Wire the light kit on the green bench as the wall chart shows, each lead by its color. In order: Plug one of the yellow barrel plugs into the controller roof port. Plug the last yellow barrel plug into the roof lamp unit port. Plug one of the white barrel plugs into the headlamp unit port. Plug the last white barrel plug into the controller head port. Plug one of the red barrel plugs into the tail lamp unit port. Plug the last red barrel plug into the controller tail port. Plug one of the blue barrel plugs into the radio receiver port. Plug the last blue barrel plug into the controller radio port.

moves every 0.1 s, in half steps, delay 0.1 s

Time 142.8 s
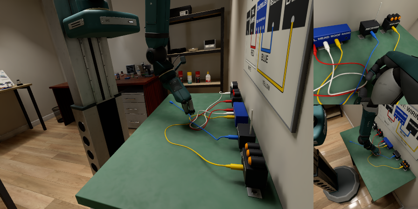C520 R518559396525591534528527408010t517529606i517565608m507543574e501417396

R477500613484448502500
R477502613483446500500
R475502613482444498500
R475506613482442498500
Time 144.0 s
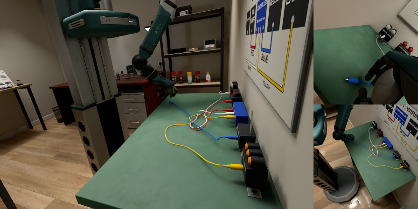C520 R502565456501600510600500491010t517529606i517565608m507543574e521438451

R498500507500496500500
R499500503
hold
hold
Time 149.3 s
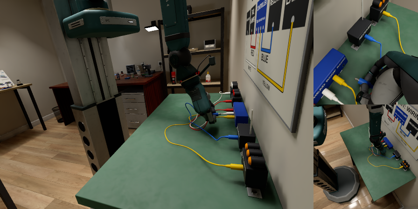C520 R541564380554577534479551417000t519537605i518558607m506545562e503423397

R523516487508510504500
R514510493
R505506496t501517489i503484490
R501502497500500500500t501513492i503487493m500500499
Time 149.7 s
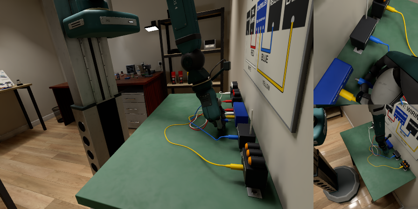C520 R547567376554577535472555422000t519537605i518558607m506545562e504427397

Rt500509495i502491495
Rt500508496i502492496
hold
R502498499500502500500m500500501
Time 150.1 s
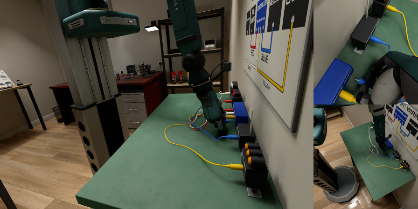C520 R547568376554577535471555422000t518537606i519558607m506545562e504428397

R506498500503502501500
R510498499
R512498498
R513498495501500502500
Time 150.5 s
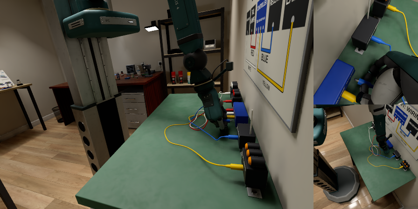C520 R548567376554577535470556423000t518537606i519558607m506545562e504428398

R513500495
R509500497
R509498497t501510494i501489494
Rt502512493i502488493
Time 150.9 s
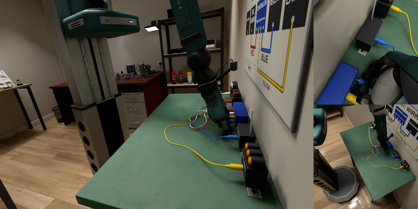C520 R550567375553577536470557423000t517537606i519558607m506545562e504429398

Rt503514491i503486492
Rt502515490i502484490
Rt503517489i500481487
R504498499500500500500t504518489
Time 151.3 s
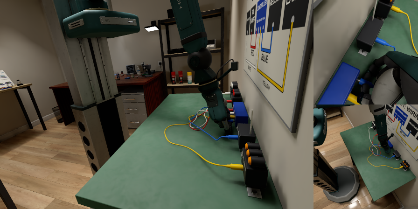C520 R551567375553577536470557423000t516538605i519558608m506545562e504429398

R508500497499502498500
R512500498501506497500
R518498496501506497500
R521498493
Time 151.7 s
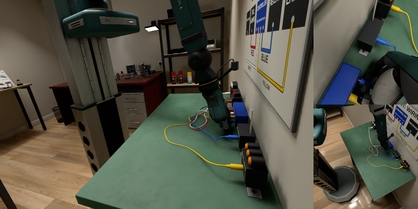C520 R551567375555576535469557424000t516538605i518558608m506545562e505429398

R523498492499500498500
hold
hold
R511498496t505517490i504483489
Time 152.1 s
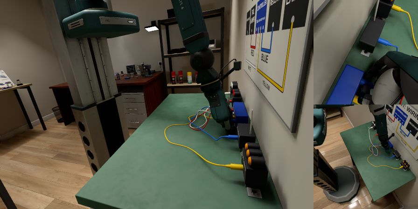C520 R553567375556576534468558425000t515538605i518558607m506545562e505430399

R506498498t503508496i502491496
R499500498t500499500i500499500
Rt500497501i500502500
R502500499500500500500t499496501i499504500
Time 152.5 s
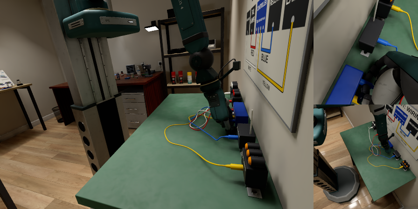C520 R552567374556576534468557425000t516537605i518559608m506545562e505429398

Rt500494500i499506499m500499503
Rt501493501i499506500m500498507
Rt502496501i500503500m500498507
R496496499t502498501m500499507
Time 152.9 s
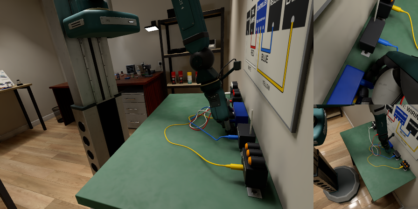C520 R553567374556576534468557425009t516530606i517565607m506544567e505429399

R492490496500502500500m500500505
R482480496500504500500
R464466496500504500500m500501502
R445458507497502497500
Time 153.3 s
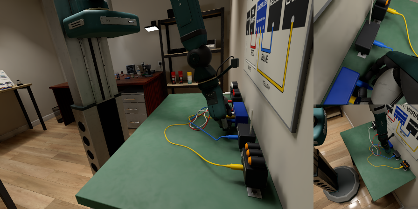C520 R550564374557576533467557425010t517529607i518565608m506543573e504427398

R431456527494498496500
R426460543489490493500
R427466552481482490500
R431470557476476487500
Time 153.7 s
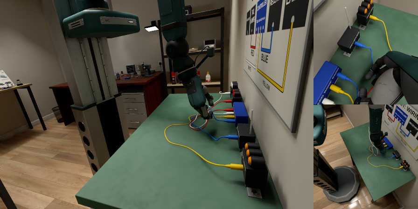C520 R535555380559575530472553420011t517529607i518565608m506544574e501415396

R432472559474476488500
R434472558474478488500
R434472558475478490500
R434472558473478490500
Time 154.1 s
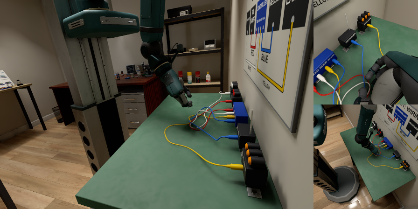C520 R520548391560576526491539408011t517529607i518565608m506544574e500412396

R436472557473478490500
R446478551476482492500
R462484537483488493500
R478492523490494495500
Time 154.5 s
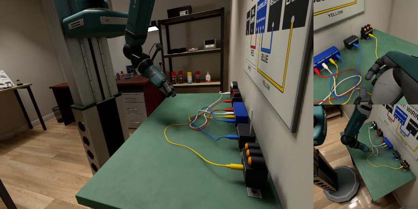C520 R507543402561577520506521402011t517529607i518565608m506544574e501418395

hold
hold
hold
hold
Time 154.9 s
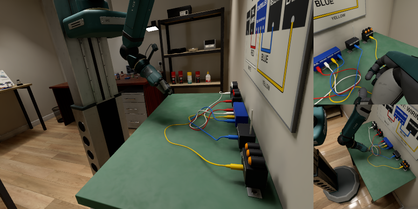C520 R505542404562576519508518402011t517529607i518565608m506544574e501421395

hold
hold
hold
hold
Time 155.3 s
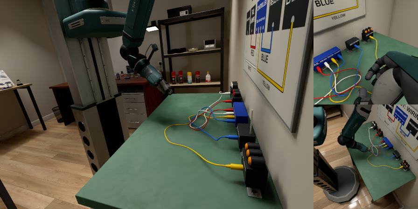C520 R506542404562576519508518402011t517529607i518565608m506544574e501421395

hold
hold
hold
hold
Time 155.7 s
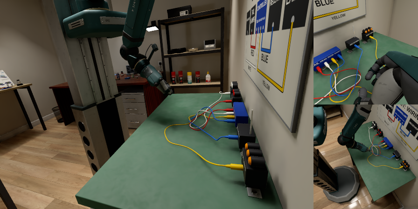C520 R506542404562576519508518402011t517529607i518565608m506544574e501421395

done
